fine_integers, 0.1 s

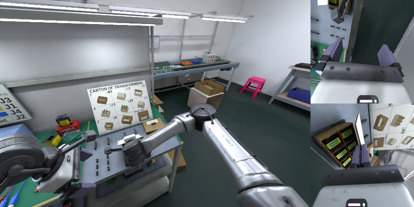R 572 -203 132, 75 -25 -61, 58 -20 79, 3. L 485 -9 253, -4 -41 -91, -97 24 -6, 94. Base. Camera 224 -61 610, 61 -57 -55, -69 -73 0
57199,-20295,13211,18883,13484,6632,326,48508,-938,25336,17199,-22276,4424,9400,0,0,0

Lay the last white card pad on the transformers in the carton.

54441,-21139,12944,18904,13480,6581,513,48520,-942,25343,17202,-22282,4419,9400,-2,-4,-1
